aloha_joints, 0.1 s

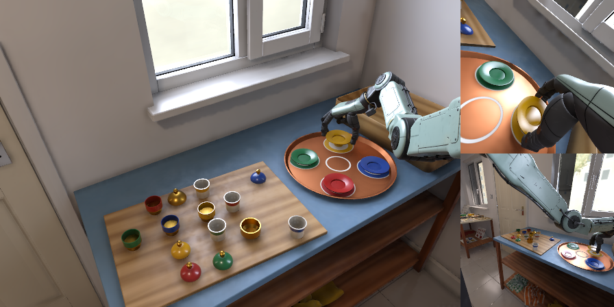R joints 43 44 49 33 -76 -65, 664 -385 811, 0 1 -100, 95 32 0, 89, tips 19 3 149, 31 111 150, 8 112 150, -14 52 68. Torso joints 616. Base. Camera -27 502 1543, 69 -41 -60, -54 -84 -4
[0.754, 0.763, 0.850, 0.584, -1.328, -1.135, 0.78, 0.019, 0.003, 0.149, 0.031, 0.111, 0.150, 0.008, 0.112, 0.150, -0.014, 0.052, 0.068, 0.616, 0.000, 0.000, 0.000]

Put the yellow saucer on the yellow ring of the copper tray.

[0.759, 0.789, 0.788, 0.588, -1.292, -1.162, 0.65, 0.020, 0.012, 0.149, 0.030, 0.106, 0.151, 0.008, 0.108, 0.150, -0.014, 0.052, 0.068, 0.616, 0.000, 0.000, 0.000]
